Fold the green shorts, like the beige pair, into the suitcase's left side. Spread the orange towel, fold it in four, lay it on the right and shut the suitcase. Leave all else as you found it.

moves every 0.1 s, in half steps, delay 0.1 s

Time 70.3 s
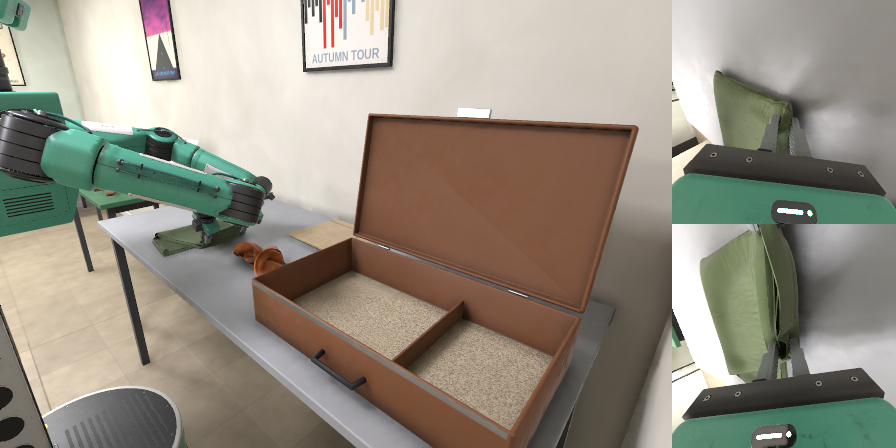C520 R376623558472583548562554443028e438558455 L401624584452583529557554438026e343538568

hold
hold
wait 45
R498500500498500500500 L498498500498500498500
R500500498495500497500 L498500498495500495500
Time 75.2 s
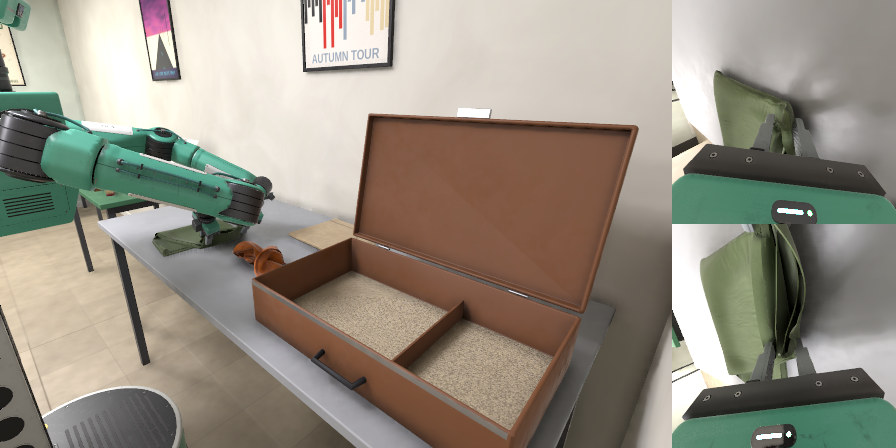C520 R376623558472583548562554443028e438558455 L401624584452583529557554438028e343538568

R503500497493500492500 L501500496493500492500
R504502493490500490500 L504502493490500490500
R504502489486502487500 L506502491486498487500
R509502488483502484500 L509502488485498485500
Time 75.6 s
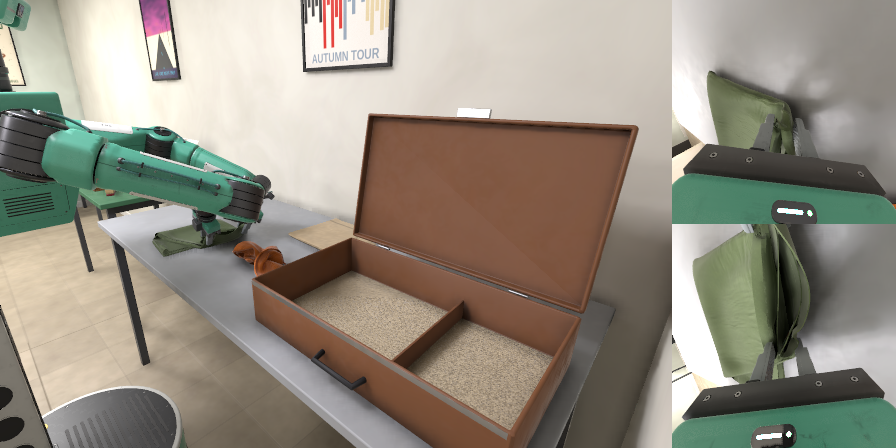C520 R377624557476587542565547440028e437555458 L402624583458587524560547435028e340537572

R511502486483502482500 L509500488485498483500
R514502484483502482500 L512500484483498482500
R516500483483502484500 L512500482483498484503
R519498479483502484503e499474524 L517498479483500484500
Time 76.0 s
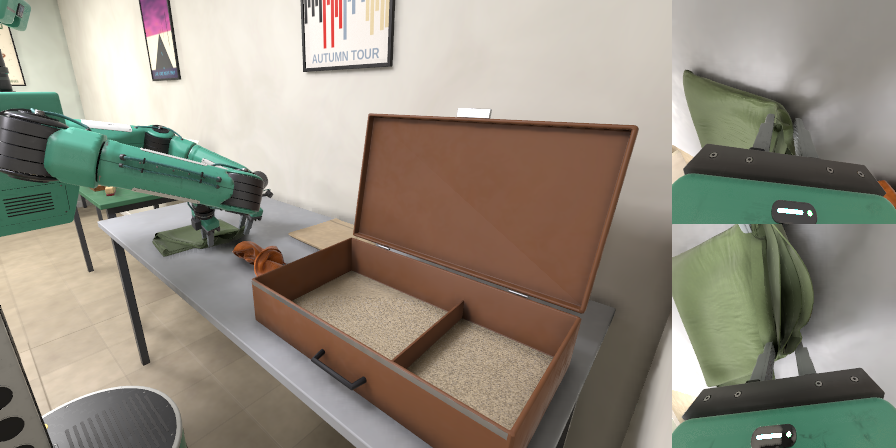C520 R380625554488594532569531434028e437551463 L405625580469594512566531431029e336537577

R519496477483500484504 L519496477483500484500
R516492481483500482500 L517494479483498484500
R509486488485502485506 L509488486485498485506
R495472495488502489500 L499476496488498487500
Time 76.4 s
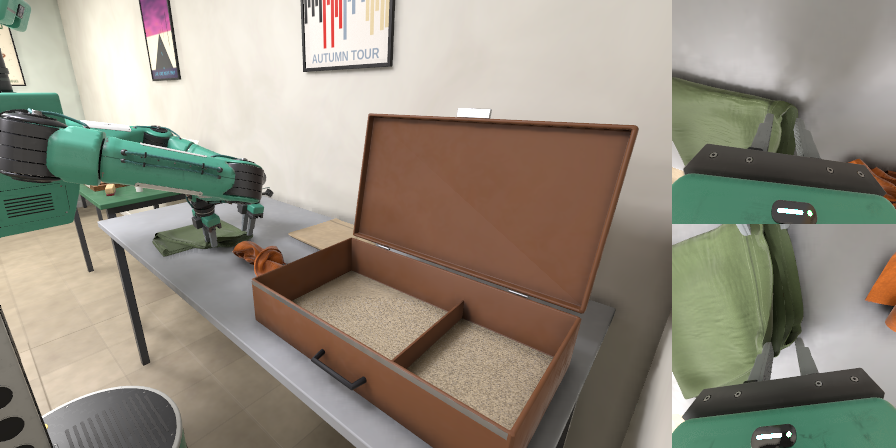C520 R384624550500598520571514431039e436546468 L409624576480598500569515429038e332537581

R484456501489500494506 L491458504492498490506
R476438505489500496500 L483442511494500491500
R469432510491500494506 L476432515494500491506
R465434511491500494500 L473432519493500492500
